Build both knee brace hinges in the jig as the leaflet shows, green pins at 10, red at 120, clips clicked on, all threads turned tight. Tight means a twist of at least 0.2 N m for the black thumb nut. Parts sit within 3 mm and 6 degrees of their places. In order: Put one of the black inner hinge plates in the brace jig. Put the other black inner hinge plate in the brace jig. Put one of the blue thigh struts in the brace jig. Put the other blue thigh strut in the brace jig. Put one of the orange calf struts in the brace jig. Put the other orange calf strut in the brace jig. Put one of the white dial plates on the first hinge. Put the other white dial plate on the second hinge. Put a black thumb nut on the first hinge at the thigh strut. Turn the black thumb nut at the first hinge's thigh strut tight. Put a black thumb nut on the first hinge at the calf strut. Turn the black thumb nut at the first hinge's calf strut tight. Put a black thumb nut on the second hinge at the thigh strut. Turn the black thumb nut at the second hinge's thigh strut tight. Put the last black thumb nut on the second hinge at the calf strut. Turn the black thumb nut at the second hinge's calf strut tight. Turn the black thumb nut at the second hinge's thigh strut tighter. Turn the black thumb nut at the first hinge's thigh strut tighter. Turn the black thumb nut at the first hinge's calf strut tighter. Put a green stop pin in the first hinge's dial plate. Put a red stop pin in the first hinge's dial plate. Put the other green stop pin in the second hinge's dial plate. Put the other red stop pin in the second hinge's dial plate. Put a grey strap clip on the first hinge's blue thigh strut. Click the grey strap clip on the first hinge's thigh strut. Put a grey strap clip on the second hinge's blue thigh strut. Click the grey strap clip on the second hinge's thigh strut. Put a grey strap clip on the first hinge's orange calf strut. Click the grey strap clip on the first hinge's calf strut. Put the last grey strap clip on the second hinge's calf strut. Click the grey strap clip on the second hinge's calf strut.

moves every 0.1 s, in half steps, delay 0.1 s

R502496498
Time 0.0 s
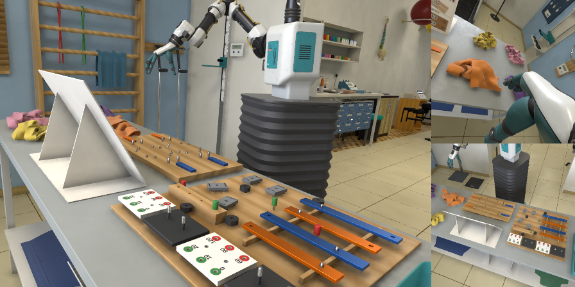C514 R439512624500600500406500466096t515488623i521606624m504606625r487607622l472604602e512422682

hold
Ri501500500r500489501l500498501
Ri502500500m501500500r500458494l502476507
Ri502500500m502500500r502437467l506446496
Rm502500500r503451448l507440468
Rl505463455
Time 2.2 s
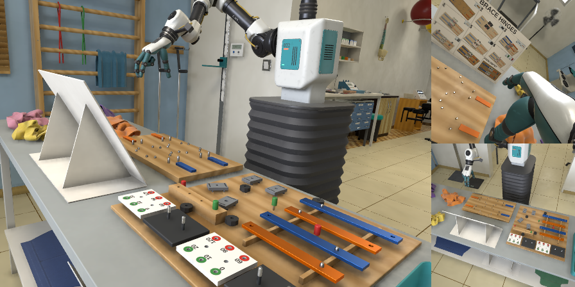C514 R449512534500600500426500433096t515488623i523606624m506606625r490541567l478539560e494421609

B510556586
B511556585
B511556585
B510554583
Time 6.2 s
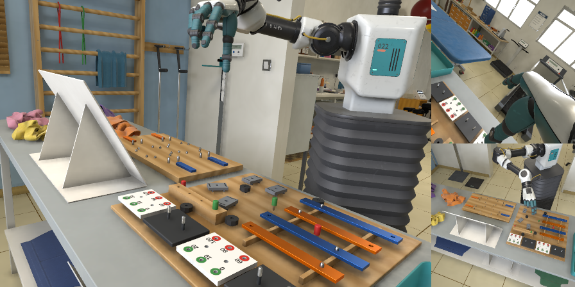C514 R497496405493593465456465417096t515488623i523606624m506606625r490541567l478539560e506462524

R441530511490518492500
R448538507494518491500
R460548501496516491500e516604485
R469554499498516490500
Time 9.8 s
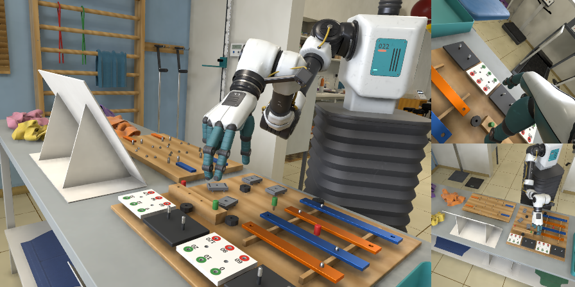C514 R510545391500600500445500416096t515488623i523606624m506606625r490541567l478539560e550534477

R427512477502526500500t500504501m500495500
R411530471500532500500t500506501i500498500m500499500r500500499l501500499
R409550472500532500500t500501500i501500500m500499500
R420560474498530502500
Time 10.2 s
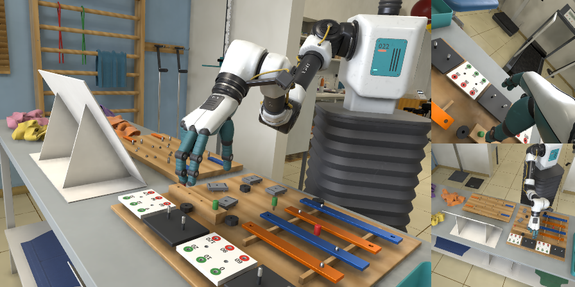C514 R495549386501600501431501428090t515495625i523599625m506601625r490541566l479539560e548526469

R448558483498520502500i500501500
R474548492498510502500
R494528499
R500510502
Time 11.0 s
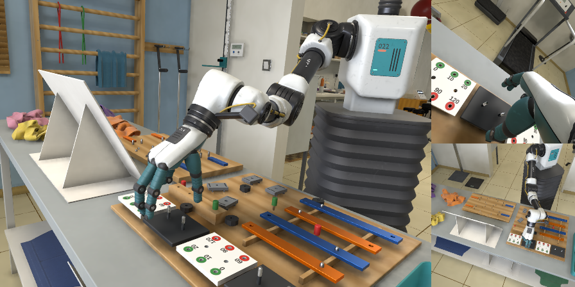C514 R485561382501600500423501436092t515494624i523600625m506601625r490541566l479539559e548522465

hold
R506472501
R508454501
R516462499
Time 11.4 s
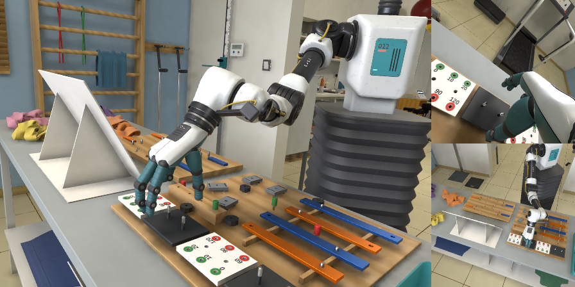C514 R486557382501600500423501437092t515494624i523600625m506601625r490541566l479539559e548522464

R522494498
R520514498500498500500
R510518500
R504512501
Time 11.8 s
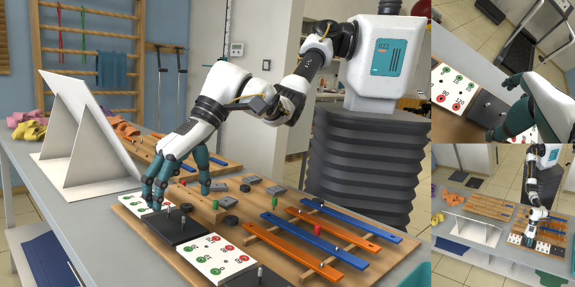C514 R489558381501600500423501436092t515494624i523600625m506601625r490541566l479539559e549523465

hold
hold
hold
R505510505494500503500
R505526507493500505500
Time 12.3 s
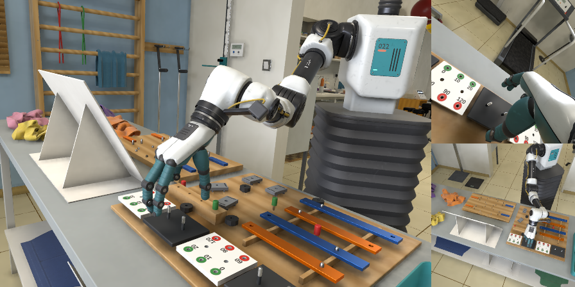C514 R489559381501600500423500436092t515494624i523600625m506601625r490541566l479539559e550524466

R503536508495500505500
R503530504
R502524502
R502520502
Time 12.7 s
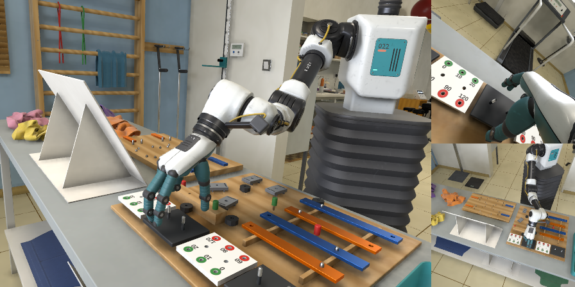C514 R489565382498600497423496436092t515494624i523600625m506601625r490541566l479539559e550527468

R502508502
hold
hold
Rt500506500i500495500m500495500
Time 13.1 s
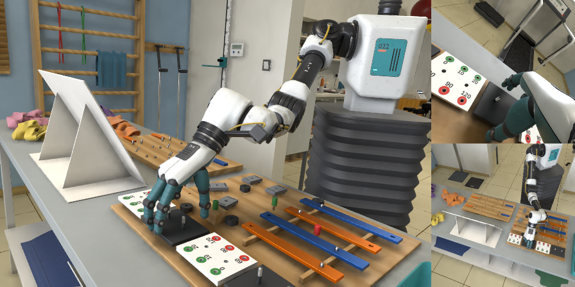C514 R489569382498600497423496436092t515494624i523600625m506601625r490541566l479539559e551528468

hold
Rt500506500i500495500m500495500
Rt500506500i500495500m500495500
Rt500506500i500495500m500495500
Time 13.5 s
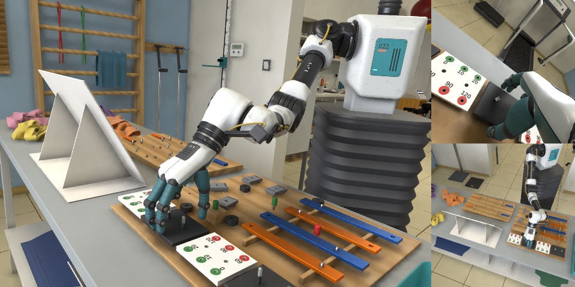C514 R489569382498600497423496436077t515501624i523593625m506594625r490541566l479539559e551528468

R502496502t500506500i500495500m500495500
Rt500505500i500495500m500495500
Rt500505500i500495500m500495500
Rt500505500i500495500m500495500
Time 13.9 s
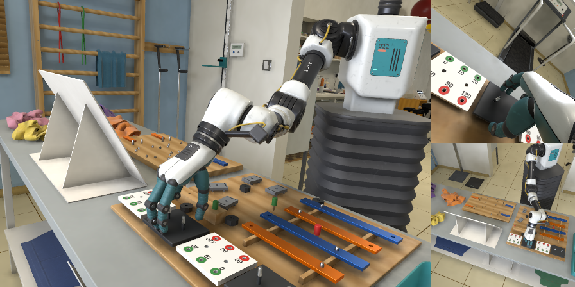C514 R489569382498600497423496436065t515508624i523587625m506588625r490541566l479539559e551528468

Rt500505500i500495500m500495500
Rt500505500i500495500m500495500
Ri500495500m500495500
Rt500504500i500495500m500495500
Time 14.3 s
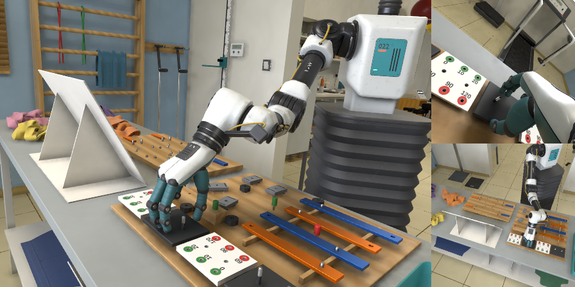C514 R489569382498600497423496436054t515513624i523581625m506582625r490541566l479539559e551528468

Rt500504500i500495500m500495500
Rt500504500i500495500m500495500
Rt500499500i500495500m500495500
Ri500495500m500495500
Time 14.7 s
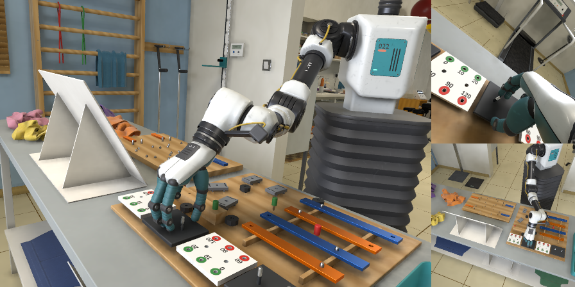C514 R489569382498600497423496436044t515516624i523574625m506576625r490541566l479539559e551528468

Ri500495500m500495500
Ri500495500m500495500
Ri500495500m500495500
Ri500495500m500495500
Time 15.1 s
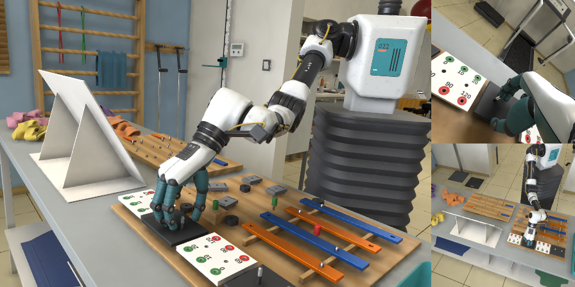C514 R489569382498600497423496436039t515515624i523568625m506569625r490541566l479539559e551528468

Ri500495500m500495500
Ri500495500m500495500
Ri500495500m500495500
Ri500495500m501495500
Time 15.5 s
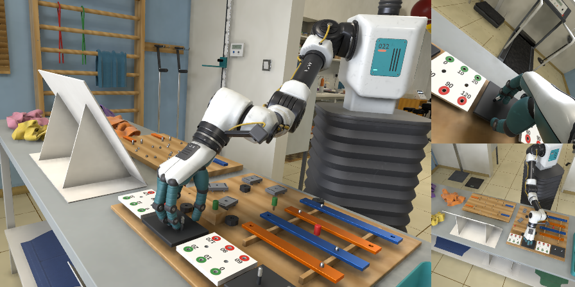C514 R489569382498600497423496436033t515515624i523562626m506563625r490541566l479539559e551528468

Ri500494500m501495500
Ri500500499m500495500
Rm500495500
Ri500502500m500495500
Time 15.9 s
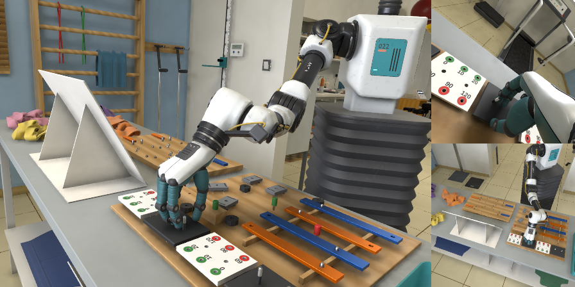C514 R489569382498600497423496436029t515514624i523558625m506556625r490541566l479539559e551528468

Rm500495500
Rt500511499i500497499m500498498
Rt501518498i499493498m499496497r500500497l500500498
Rt501522496i499491497m499494496
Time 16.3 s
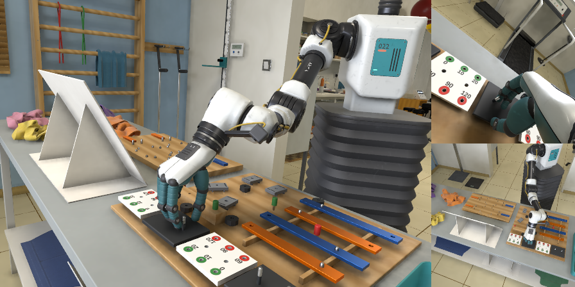C514 R489569382498600497423496436021t515519624i523558625m506551624r490541566l479539559e551528468

Rt501514497m499495498r500500497l501500497
Rt500509498i499495499m500495499r500500497
R502490502t499495503i501502503m501504504r500500503l500500503
R502482502t499496504
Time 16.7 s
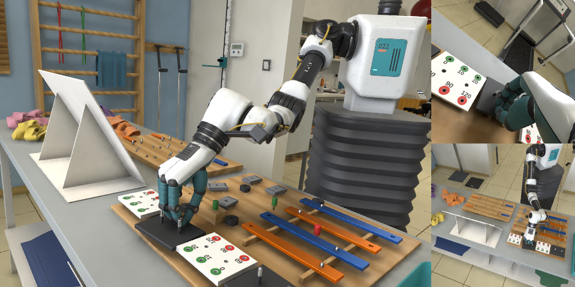C514 R489569382498600497423496436000t516536622i522551624m506546623r490540563l479539557e551528468

R500480502t499499503i501500502
Rt500505501
Rt500507500
Rt500507500
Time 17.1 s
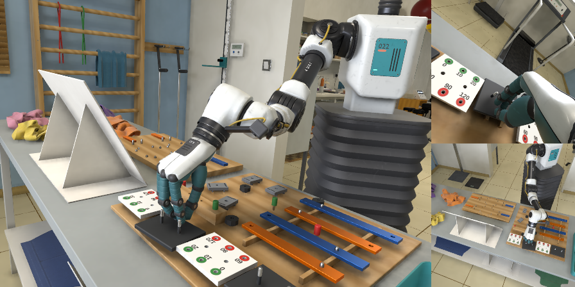C514 R489567382498600497423496436000t515535625i524551626m506550625r490540566l479539560e551527468

Rt500496500i501512501m500511500
R502494502t500482500i501521500m500518500
R502488502t500470500i500529500m500530500
R502472502504500497500t500464500i500532500m500531501
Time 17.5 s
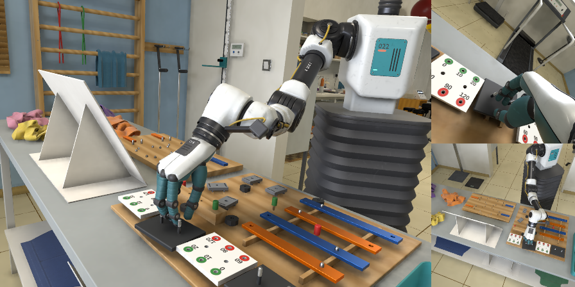C514 R489566382498600497423496436022t515528625i524566626m506564625r490540566l479539560e551527468

R502462502508500497500t500471499i499529499m500531500
R502470500506500497500
hold
R502496502
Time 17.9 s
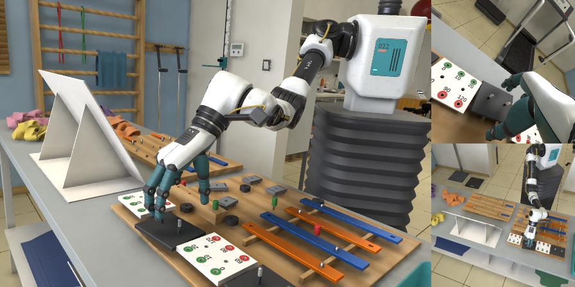C514 R489562382500600500423500436090t515494624i523599626m507599626r490540566l479539560e550525466

hold
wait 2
R500472500500496500500
R495452497500492500500
R488454490502484498500
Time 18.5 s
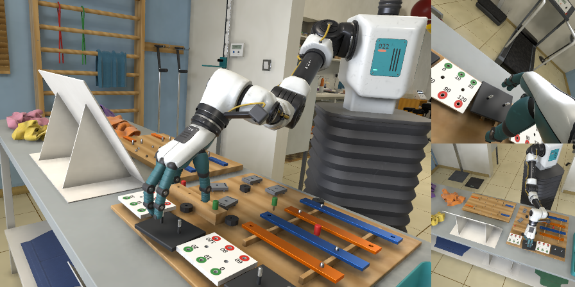C514 R488557381500600500425500434092t515493624i523600625m507600626r490540566l479539560e549523465

R486482488504478497500
R488508490502482498500
R495524495500490500500
R500520500
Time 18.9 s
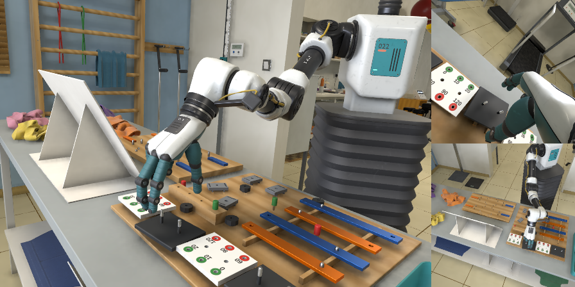C514 R486557379502600502432502427092t515493624i523600625m507600626r490540566l479539560e547518462

hold
hold
hold
hold
R507512503498504511500
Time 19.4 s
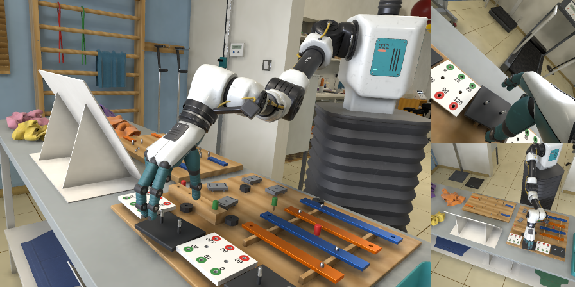C514 R486559379501600501433502426092t515493624i523600625m507600626r490540566l479539560e547519463

R509528506497506519500
R511538506497504517500
R507530503
R504526501
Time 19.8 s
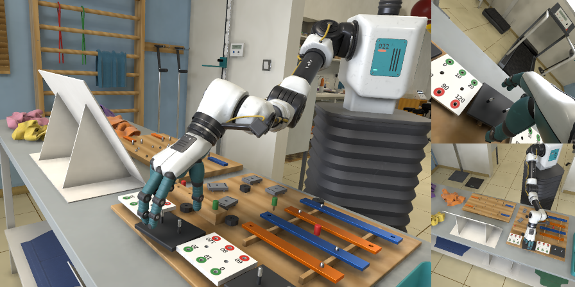C514 R487566379492600500431494428092t515493624i523600625m507600626r490540566l479539560e550524465

R502520502
R502508502
hold
hold
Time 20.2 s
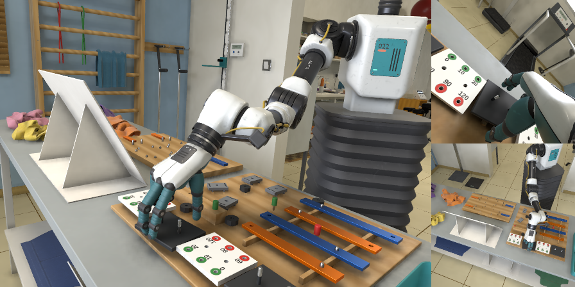C514 R487569379492600500431494428092t515493624i523600625m507600626r490540566l479539560e551525465

Rt500506500i500495500m500496500
hold
Rt500505500i500496500m500496500
Rt500505500i500496500m500496500
Rt500505500i500495500m500496500
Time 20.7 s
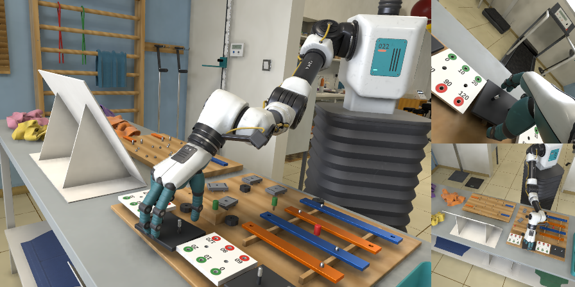C514 R487569379492600500431494428082t515499624i523595625m507596626r490540566l479539560e551525465

Rt500505500m500495500
Rt500505500i500495500m500495500
Rt500505500i500495500m500495500
Rt500505500i500495500m500495500
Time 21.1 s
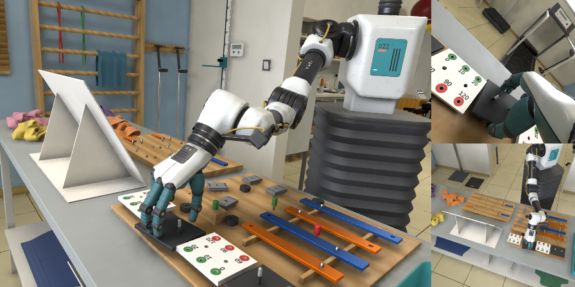C514 R487569379492600500431494428070t515505624i523589625m506590626r490540566l479539560e551525465

Rt500504500i500495500m500495500
Rt500504500i500495500m500495500
Rt500504500i501495500m500495500
Rt500499500i501495500m500495500
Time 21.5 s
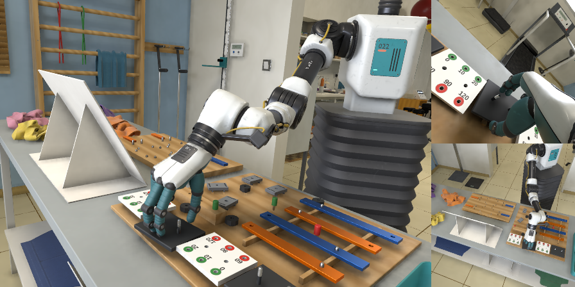C514 R487569379492600500431494428059t515509624i523582625m506584626r490540566l479539560e551525465

Ri500495500m500495500
Rt500499500i500495500m500495500
Ri500495500m500494500
Ri500495500m500494500
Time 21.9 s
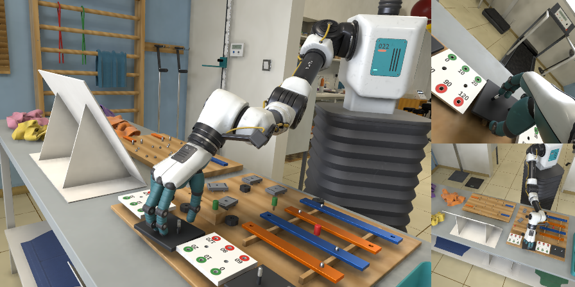C514 R487569379492600500431494428053t515509624i524577626m506578626r490540566l479539560e551525465

Ri500495500m500494500
Ri500494500m500494500
Ri500494500m500494500
Ri500494500m500494500
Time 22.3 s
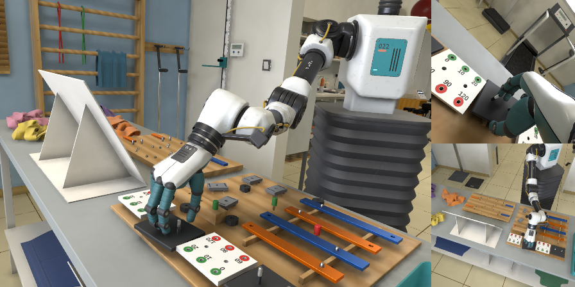C514 R487569379492600500431494428047t515509624i524572626m506570626r490540566l479539560e551525465

Ri500494500m500494500
Ri500493500m500494500
Ri500493500m500494500
Ri499492499m500494499
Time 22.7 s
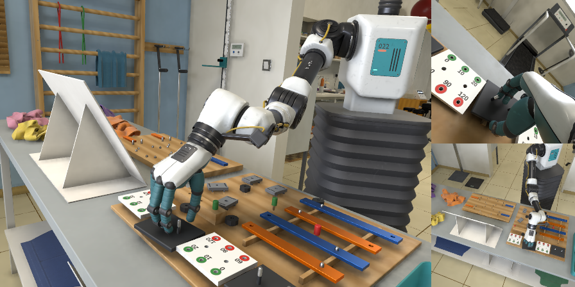C514 R487569379492600499431494428040t515509624i524566626m506562626r490540566l479539560e551525465

Ri499492499m500494499
Ri500493499m500495500
Ri500494500m500495500
Ri500495500m500495500
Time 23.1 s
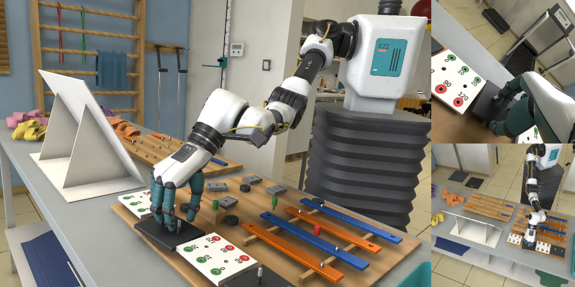C514 R487569379492600499431494428032t515509624i524557625m506555625r490540566l479539560e551525465

Ri500495500
Rt500513499i499496498m500497498r500500499l500500499
Rt500520498i498494497m499495497r500500497l500500497
Rt501524496i498492496m499492496
